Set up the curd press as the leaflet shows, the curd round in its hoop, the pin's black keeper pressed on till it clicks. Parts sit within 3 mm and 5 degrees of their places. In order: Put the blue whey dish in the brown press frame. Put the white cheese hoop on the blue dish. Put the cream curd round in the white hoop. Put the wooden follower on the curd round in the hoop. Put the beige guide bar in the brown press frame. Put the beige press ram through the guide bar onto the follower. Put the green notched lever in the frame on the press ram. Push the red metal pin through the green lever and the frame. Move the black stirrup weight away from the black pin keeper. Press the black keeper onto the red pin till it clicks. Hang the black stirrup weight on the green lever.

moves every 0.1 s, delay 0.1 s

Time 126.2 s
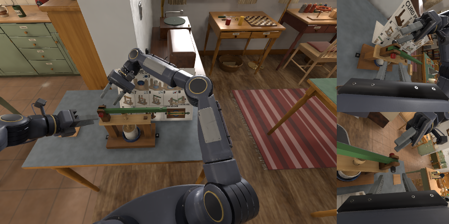C551 R430620367439558446432427498051e527588348 L422619339555559560571429505030e398545236 E483550

R558496506502503491500 L456476470500500500500
R557499511502504490500 L460481476
R556500513502504488500 L471486482
R558501515503505488500 L483491487
R556501516504505488500 L494495494
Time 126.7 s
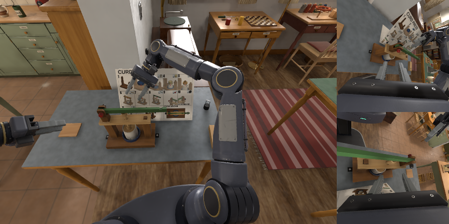C551 R459618372447570453420440500051e546577344 L402609325554559560571430505030e409540230 E483550

R557502517504506488500 L499498498
R556502518504506487500
R556502519504507487500
R556502519504507487500
R556503519505507487500
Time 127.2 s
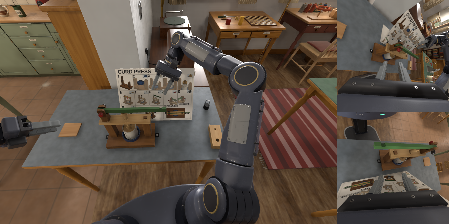C551 R488619382459584464409458506051e557570338 L401608323555559560571429505030e409539230 E483550

R556505519506507488500
R556506520506508488500
R556507520506508488500
R554509519506508489500
R555513519506508489500
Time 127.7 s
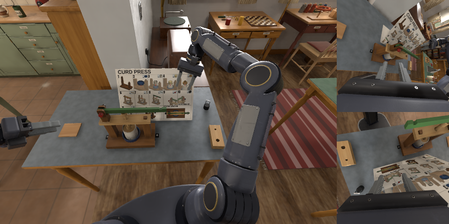C551 R517622393474594477404477516051e563566334 L400608323555559560571430505030e409539230 E483550

R552516518506507490500
R551519518506507491500
R549526517506507491500
R544532515506507491500
R537539513506507492500
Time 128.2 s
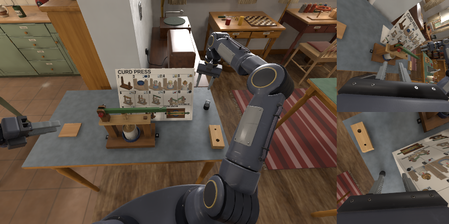C551 R545632403489599490404492528051e569568333 L400608323555559560571430505030e409539230 E483550

R528544510506506493500
R518543506505505495500
R509532503504503497500
R504519501502501498500
R501507499
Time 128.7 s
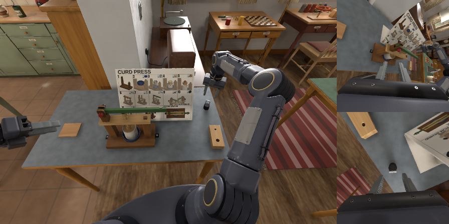C551 R558653408499600499407499537051e573573334 L400608323554559560571430505030e409539230 E483550

hold
hold
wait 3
R499499499 L499500499
hold
R499499499
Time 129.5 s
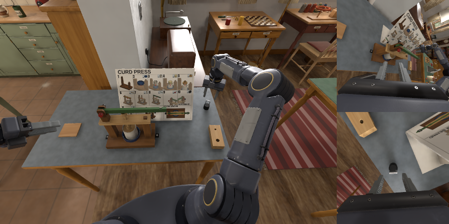C551 R558655408500600500407500537051e573573335 L400608323555559560571430505030e409539230 E483550

hold
hold
R500503498
R500507498501501500500
R500513498
R500517499
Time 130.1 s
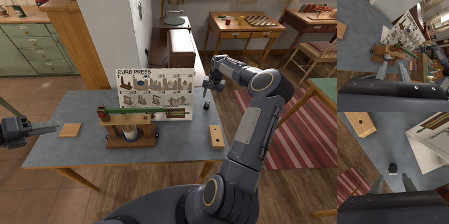C551 R558657408500600500407500537051e573574335 L400608324555559560571430505030e408540230 E483550

R501519499
R501518499
R500513499
R500508499
R500503499
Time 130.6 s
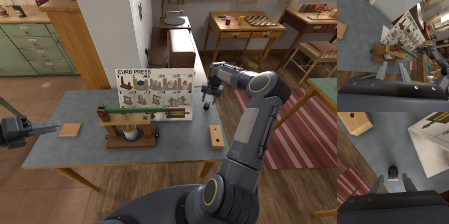C551 R558666408500600500407500538051e573577337 L400608324554559560571430505030e408540230 E483550

hold
hold
R500499499500500499460
R500499499500500499460
R500499499500500500460
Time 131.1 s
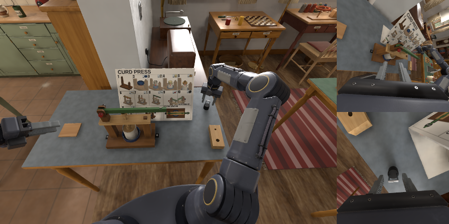C551 R558667408500600500407500538051e573577337 L400608324554559560571430505030e408540230 E483550

hold
hold
R500499499500500500460
hold
hold
